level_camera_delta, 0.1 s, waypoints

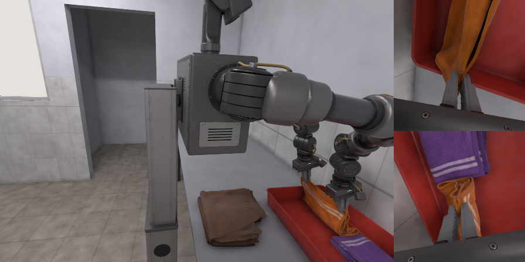R 602 497 618, 27 96 5, -95 28 -14, 7. L 572 495 823, 28 96 4, -95 28 -15, 7. Base. Camera 638, 1 30 95, 100 -4 0

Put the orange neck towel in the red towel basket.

R487510499499500498497 L486510499501500499497 B500500500
